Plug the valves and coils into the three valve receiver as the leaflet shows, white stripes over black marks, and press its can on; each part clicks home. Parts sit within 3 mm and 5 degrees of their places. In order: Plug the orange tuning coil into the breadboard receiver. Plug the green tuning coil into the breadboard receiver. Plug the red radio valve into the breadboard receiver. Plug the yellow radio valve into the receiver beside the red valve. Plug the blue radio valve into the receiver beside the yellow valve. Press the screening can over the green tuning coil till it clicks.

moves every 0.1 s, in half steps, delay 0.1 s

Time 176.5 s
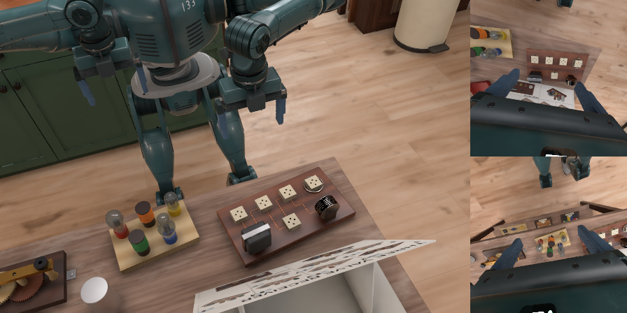C549 R428644424500600500596500528110e353603423 L502649397500600499596500528110e545607458

hold
B502502505
B509507519
B517513537
B523518552
B526522560
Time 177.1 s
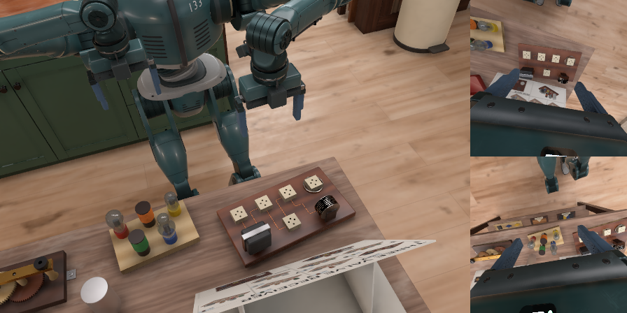C549 R440644419500600500593500536110e362603415 L516649398500600499593500535110e552607461

B527523562
B526521558
B521517548
B514511533
B506505514
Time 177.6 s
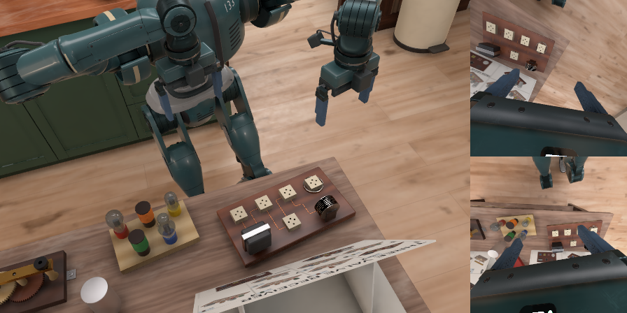C549 R474644412500600500584500554110e400603391 L553649407500600499584500554110e575607477

hold
hold
hold
hold
hold
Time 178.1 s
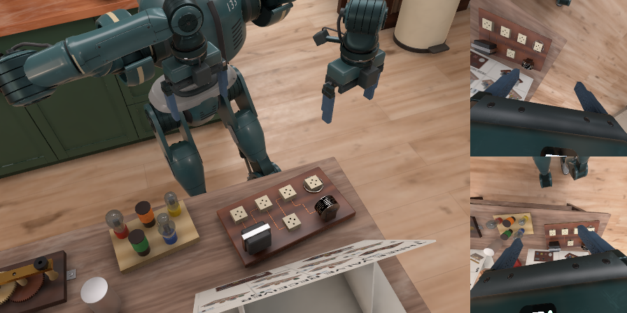C549 R475644412500600500583500555110e404603389 L554649408500600499583500555110e577607479

hold
E499500
E484499
E455498
E423497
E402496
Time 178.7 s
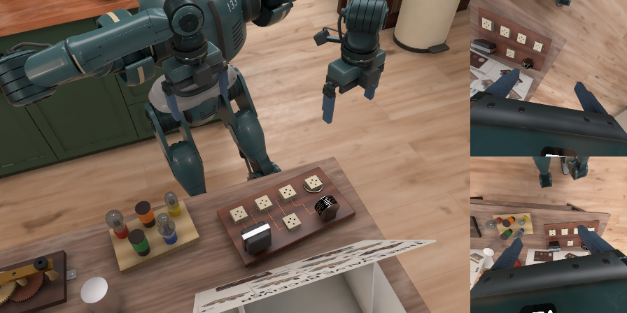C549 R475644412500600500583500555110e404603389 L554649408500600499583500555110e577607479

E399496
E416497
E448498
hold
hold
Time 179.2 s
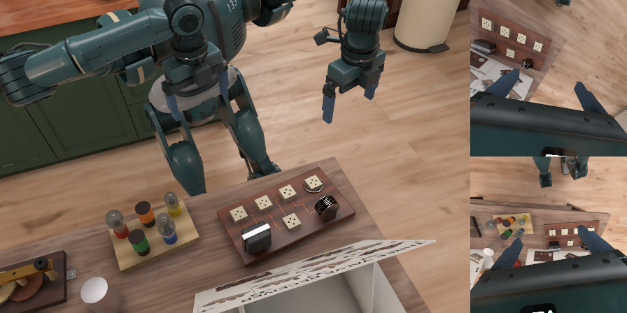C549 R475644412500600500583500555110e404603389 L554649408500600499583500555110e577607479

hold
hold
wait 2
R485500489500502500460 L511500515
R466502474500504500460 L524500534
R445504460500506500460 L535500551
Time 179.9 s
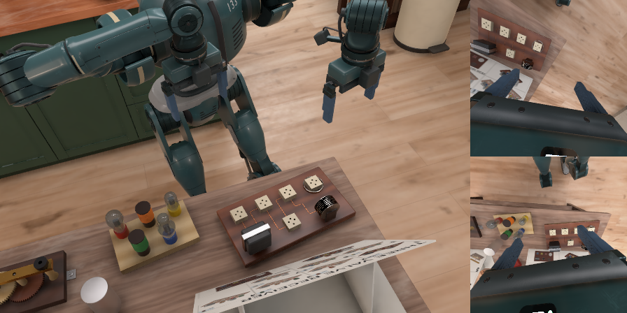C549 R473644410500600500584500554099e400605389 L556649410500600500583500555110e580607482

R429506449500508500460 L542500563
R420514440500508502468e418544520 L547498567
R418522440500508502500 L549498570
R420532440500508502500 L549500570
R422542442500508502500 L547500569
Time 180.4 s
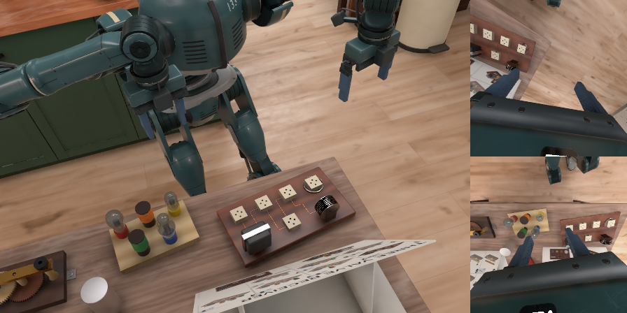C549 R456647397500600501587499549059e383615393 L567649426500600499583500555110e588609497

R430556447498508502500 L547500569e517510571
R437568453498506502500 L547500569
R450580464498504502500 L547500569
R464586473500504500500 L547500567
R477578484 L544500561
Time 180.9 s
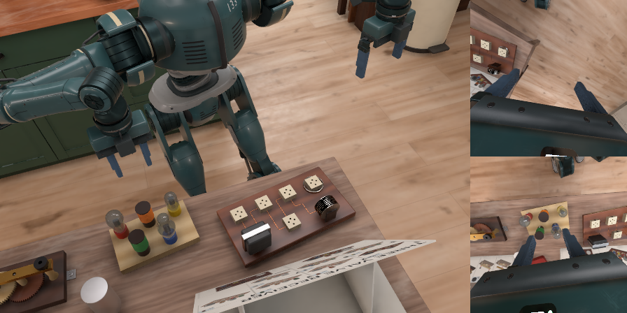C549 R437666382500600500590500543054e366632404 L581649447500600499583500555110e593615521

R489566491 L536500553
R496548496 L527500538
R498530498 L516500523
R500516500 L507500511
hold
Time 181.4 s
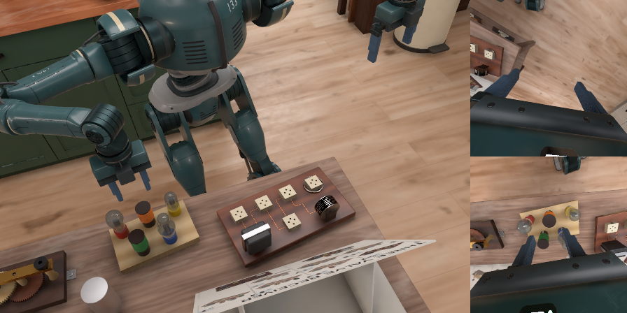C549 R435680381500600500590500543054e364634406 L589649457500600499583500555110e593618529

hold
hold
hold
R500516502500502500500
R500536504
R500550506
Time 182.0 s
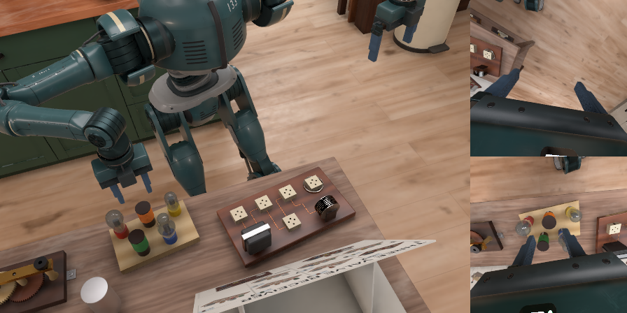C549 R435683381500600500591500542054e364635406 L589649458500600499583500555110e593619529

R500556506498502500500
R500558506
R500556504
R500554502500500500500
R500548500
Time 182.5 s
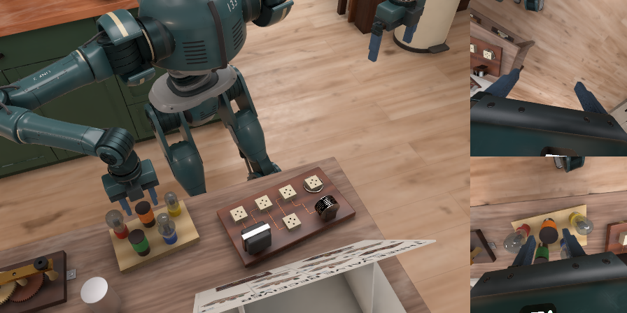C549 R435698382500600500591500541054e363637407 L589649458500600499583500555110e593619529

R500538500
R500526500
R500514500
hold
hold
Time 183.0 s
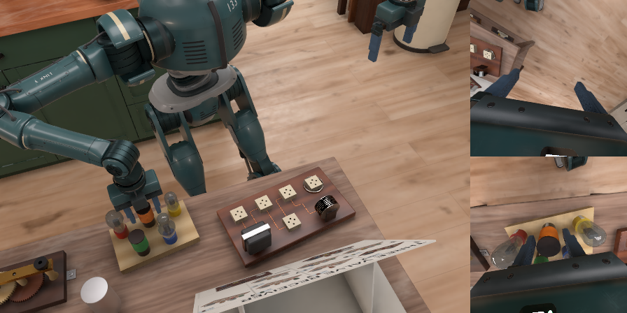C549 R435706382500600500591500541054e364637406 L589649458500600499583500555110e593619529

R500498500500500500460
R500498500500500500460
R500500500500500500460
R500500500500500500460
R500500500500500500462
hold
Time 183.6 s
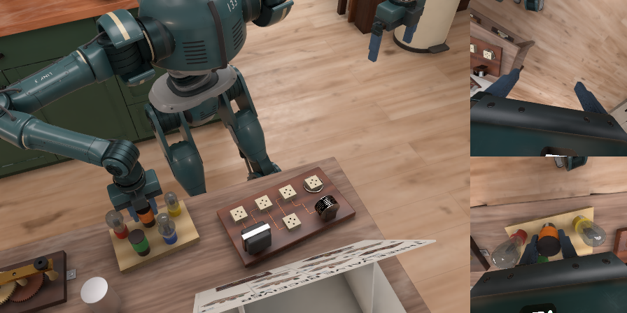C549 R435706382500600500591500541037e364637406 L589649458500600499583500555110e593619529

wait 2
R500484500
R500468500
R500456500
R504446500
R516426499
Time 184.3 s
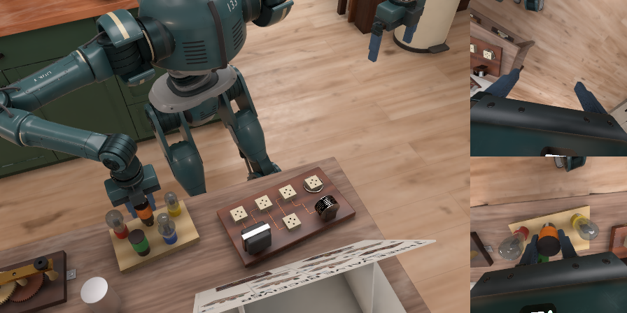C549 R435700382500600500591500541036e363637407 L589649458500600499583500555110e593619529

R532416496e524474474 Le500500502
R561428494
R585448492
R601476493
R607492492
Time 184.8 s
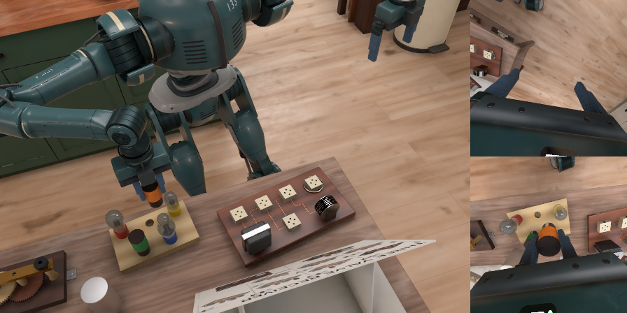C549 R447681381499600500591501541036e374629397 L589649458501600499583500555110e593618529

R607498491500498498500e600468449
R609500492
R609502492
R609502492
R607502491
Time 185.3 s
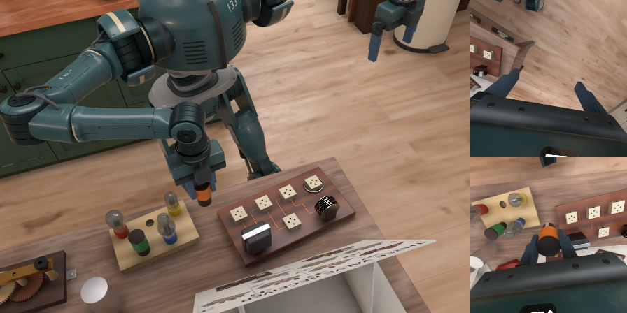C549 R480680379499600500591500542036e408621382 L589649458501600499583500555110e593619529

R607502491498498500500
R607504491e604492497
R607506491
R605506491
R597510491
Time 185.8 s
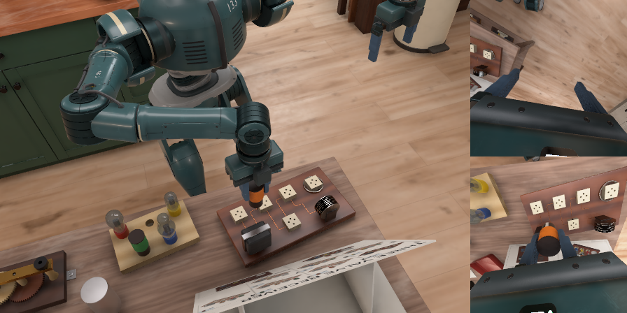C549 R506681378499600500591501542036e431620381 L589649458501600499583500555110e593619529

R577516491
R555520494
R528524496
R508524499
R498514498 L500500500
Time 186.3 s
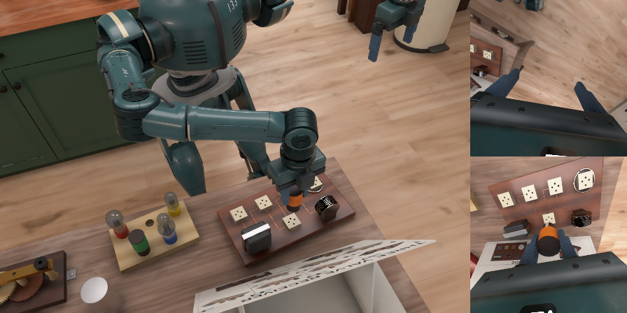C549 R525685377499600500591501543036e450624385 L589649458500600499583500555110e593619529

hold
hold
R500500500
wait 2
R500512504
R498522506
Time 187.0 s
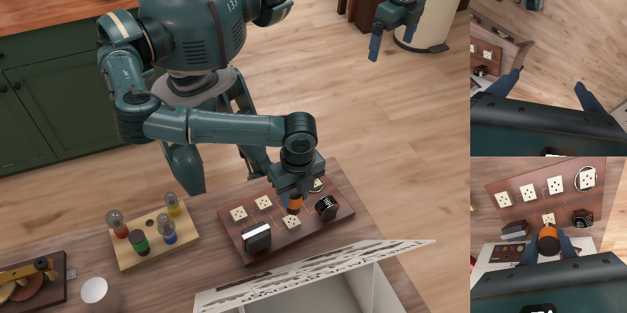C549 R525687377500600500591501542036e450625384 L589649458500600499583500555110e593619529

R498530504
R500530502
R500524500
R500516500
R500510500
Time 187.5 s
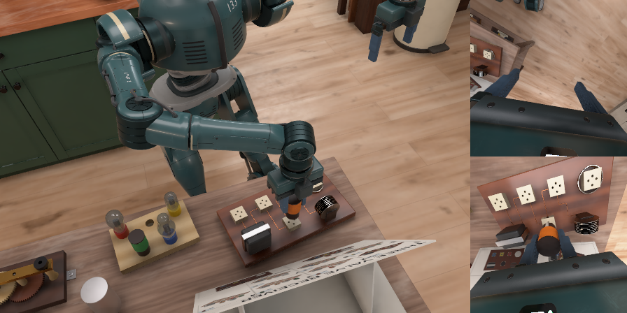C549 R524694377499600500591501542036e450629384 L589649458500600499583500555110e593619529

hold
hold
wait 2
R500504500
R500508500
R500508502
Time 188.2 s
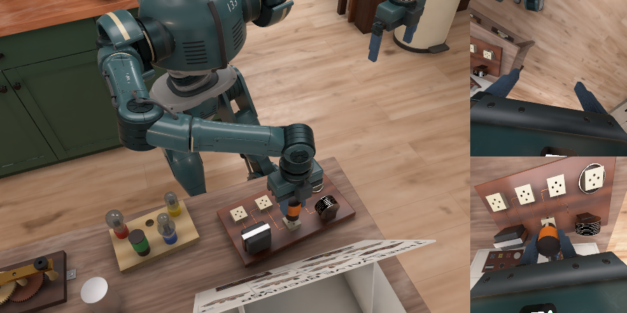C549 R524696377500600500591501542036e450629384 L589649458500600499583500555110e593619529

R500508502
R500510500
R500512500
R500512500
R500512500
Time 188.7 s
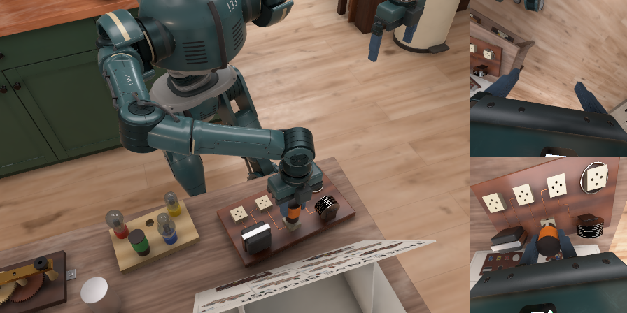C549 R524698378500600500591501542036e450631384 L589649458500600499583500555110e593619529

R500508500
hold
hold
R500506500
R500514500
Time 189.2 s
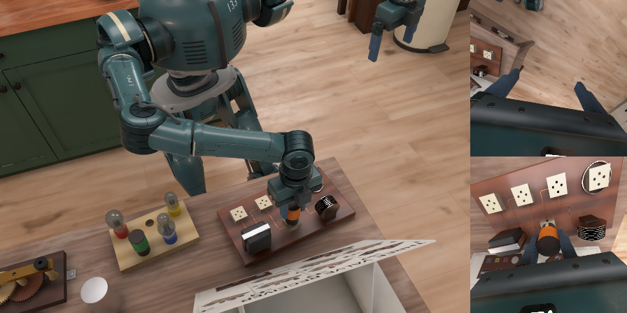C549 R525701378500600500591500542036e451632384 L589649458500600499583500555110e593619529

R500516500
R500516500
R498520500
R498524500
hold
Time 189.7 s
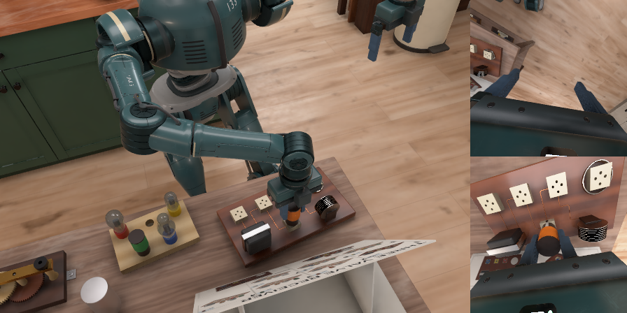C549 R524701378500600499591500542036e451632384 L589649458501600499583500555110e593619529

R500522500
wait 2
R500514500
R500504500
R500500500
R500496500
R500494500
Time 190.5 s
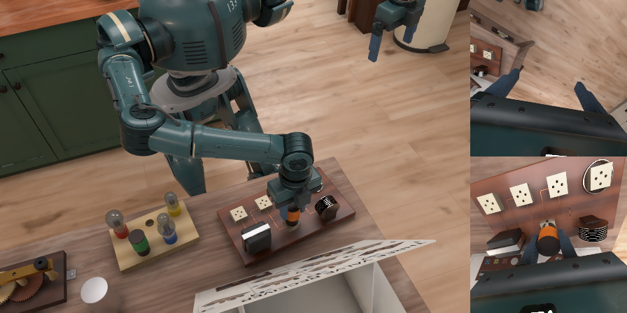C549 R524701378500600500591500542036e450632384 L589649458500600500583500555110e593619529

hold
hold
R500496500
R500500500500500500514
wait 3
R500498500
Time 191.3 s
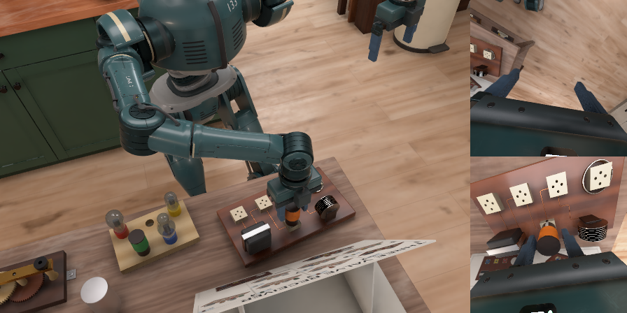C549 R525701377500600500591500542050e450632384 L589649458500600499583500555110e593619529

R500480500
R500456500
R500428500e496456504
R494414500500500500504
R460432495
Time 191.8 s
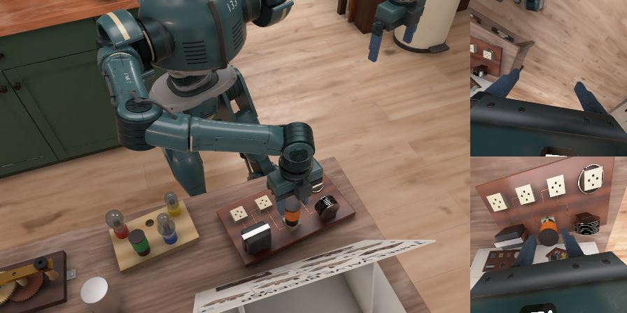C549 R524692377500600500591500542050e450627384 L589649458500600500583500555110e593619529

R423460489
R401484483
R395496483
R391502482
R389502482
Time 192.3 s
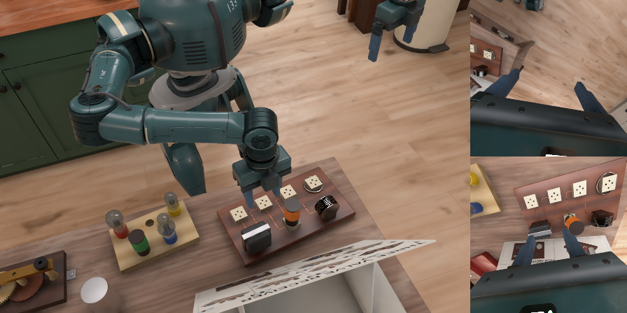C549 R501681374500600499591500542054e423622380 L589649458500600499583500555110e593619529

R391502484502502502500
R391500484e401506515
R393500482e400504523
R391500482e404510529
R391500484e405520535
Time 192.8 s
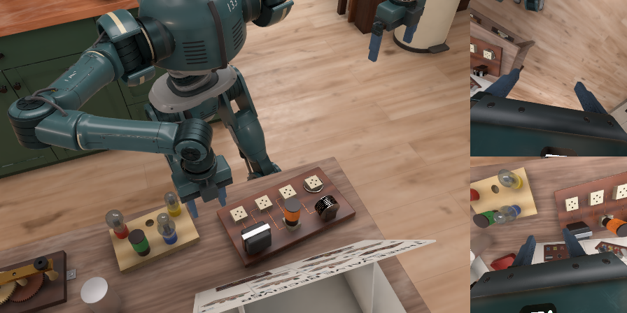C549 R475682369500600500591500542054e400623383 L589649458500600499583500555110e593619529

R391500484e411518542
R393500482
R397502483
R411506486
R429510489
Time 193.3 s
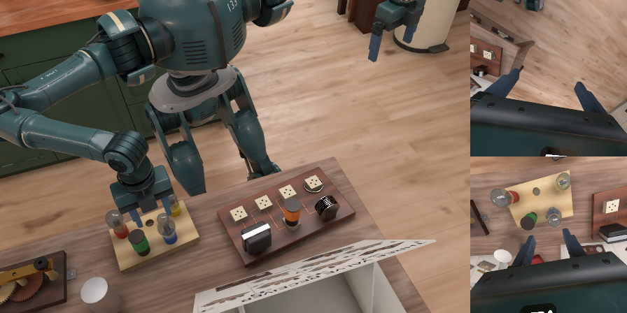C549 R443682364500600500591500542054e373630398 L589649458500600499583500555110e593619529

R456516495
R478520496
R492514497
hold
hold
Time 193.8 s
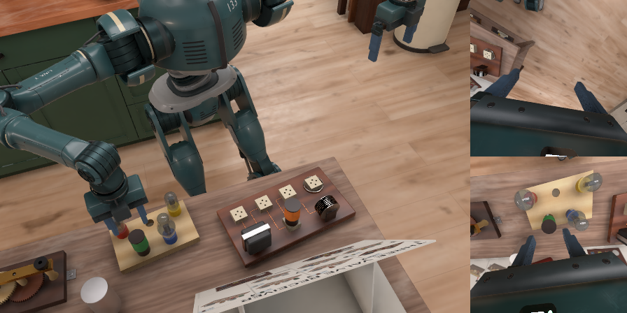C549 R434686362500600500591500542054e369633401 L589649458500600499583500555110e593619529

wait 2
R500518500
R500538500502502500500
R500552500
R500558500
R500558500
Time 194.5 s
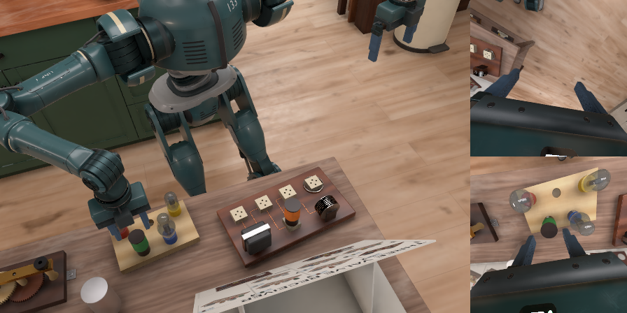C549 R434694362500600501591500541054e369634400 L589649458500600499583500555110e593619529

R500552500
R500540500
R500528500
R500514502
R500504500
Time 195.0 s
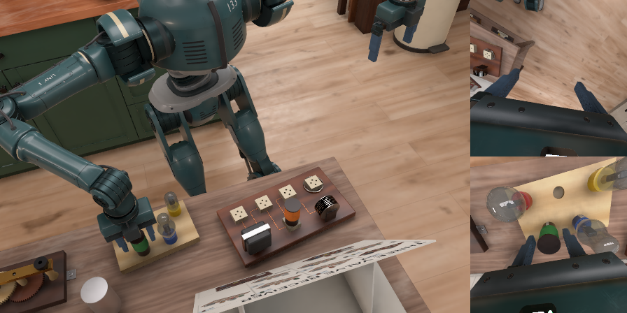C549 R434705362500600501591500541054e370636399 L589649458500600499583500555110e593619529

hold
R500500500500500500460
R500500500500500500460
R500500500500500500460
R500500500500500500460
R500500500500500500462
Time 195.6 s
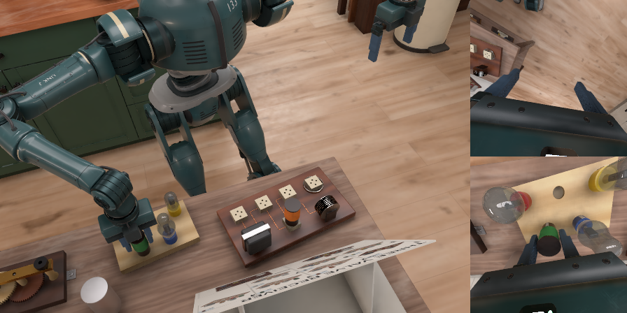C549 R434706362500600501591500541038e370636399 L589649458500600499583500555110e593619529

hold
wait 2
R500484500
R500468500
R500454500
R500444500
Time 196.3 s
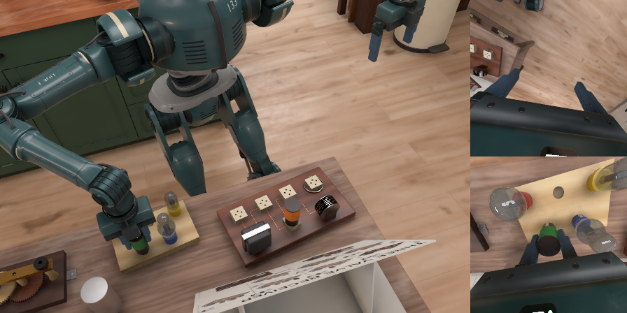C549 R434701362500600500591500541036e369635400 L589649458500600499583500555110e593619529

R502426500
R504408500500500500500
R518400505e511474493
R535406513e523466482
R559428522
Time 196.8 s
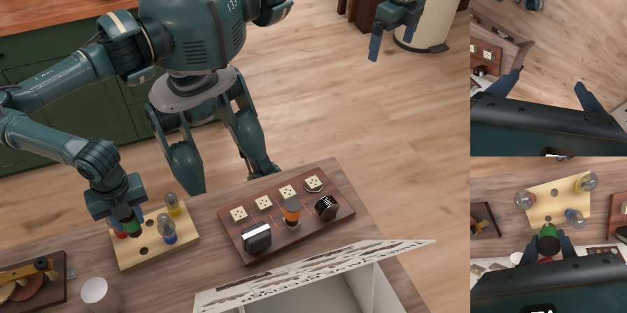C549 R436681363500600500591500541036e370632400 L589649458500600499583500555110e593619529

R582454530
R594476535
R600492537
R599500539e571470465
R601500539e580468468
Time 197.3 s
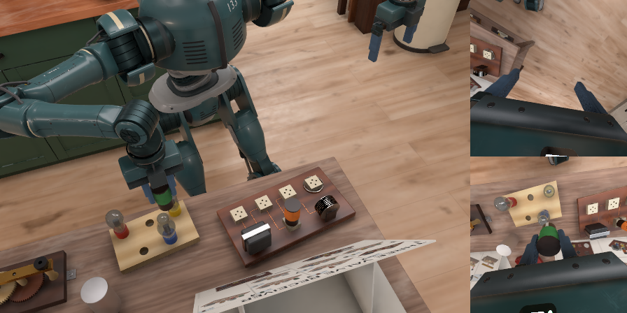C549 R457669372499600500591501541036e385623390 L589649458500600500583500555110e593619529

R601498539500498498500e584474472
R600500539e588480476
R599500539e592484480
R599500539e597482487
R599500539e597484495
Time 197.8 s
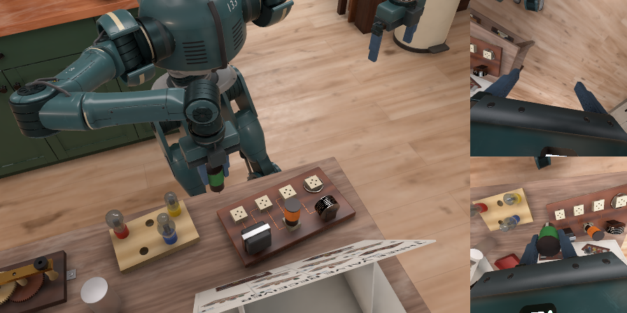C549 R488669384499600501591500542036e415615382 L589649458501600499583500555110e593618529

R600502539e598488501
R599504539
R599508539
R598514539
R598520537
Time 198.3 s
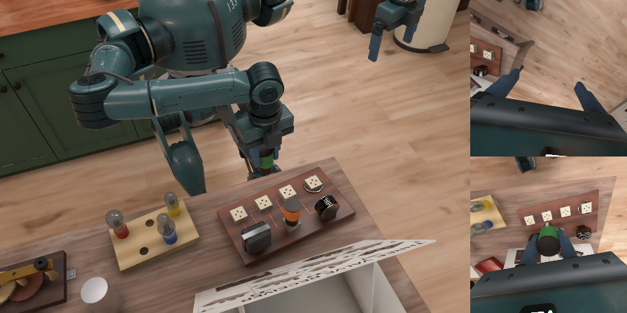C549 R515671395499600501591500542036e443614385 L589649458501600499583500555110e593618529

R596530537
R590542534498498498500
R574556527
R559568522e556534526
R535568513e537530517
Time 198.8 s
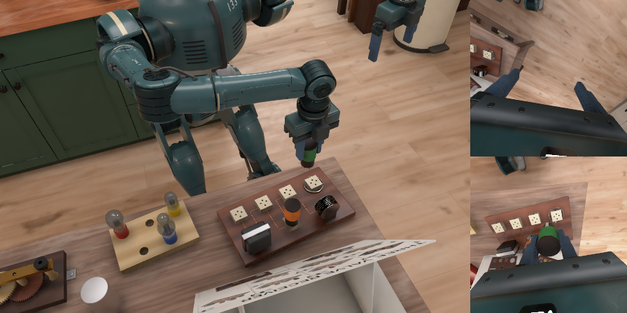C549 R537680404499600500591500542036e462620391 L589649458501600499583500555110e593618529

R516560505
R504544498
R500528498
R498514500
hold
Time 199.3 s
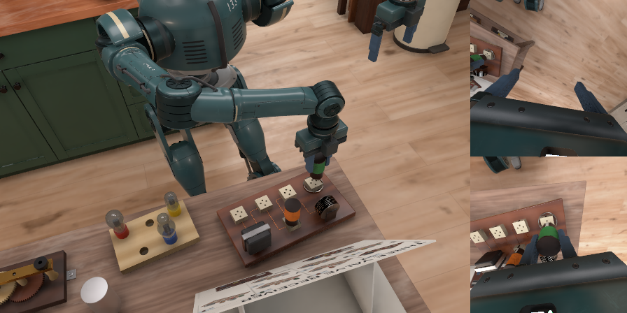C549 R542694406500600500591500542036e468627394 L589649458500600499583500555110e593618529

hold
hold
hold
R496506500
R494512502
R494512502
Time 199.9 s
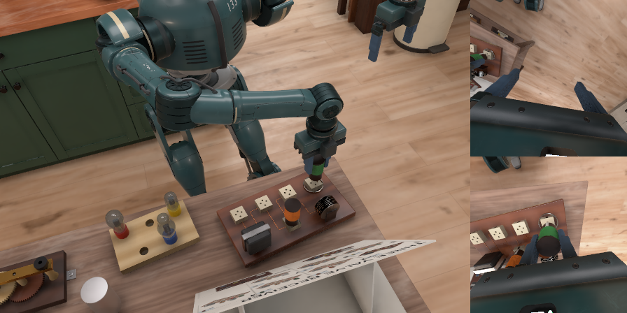C549 R541696406500600500591500542036e467627393 L589649458500600499583500555110e593618529

R498510500
R500510500
R500512500
R500514500
R500514500
